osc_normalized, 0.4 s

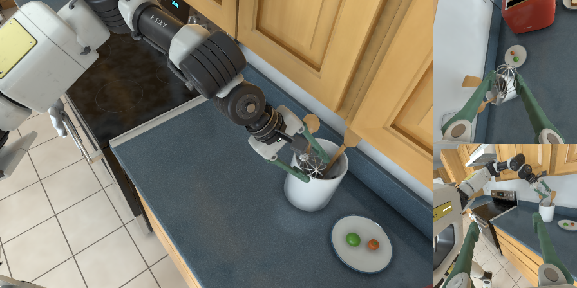R 447 -123 447, -10 99 -11, 99 10 -2, 124. L 736 388 347, 68 5 -73, -59 -56 -58, 42. Camera 594 -23 913, -10 61 -79, 99 16 -1

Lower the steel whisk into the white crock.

[0.000, 0.000, 0.000, 0.000, 0.000, 0.000, -1.00, 0.094, 0.056, 0.055, -0.057, -0.121, -0.014, 0.47]
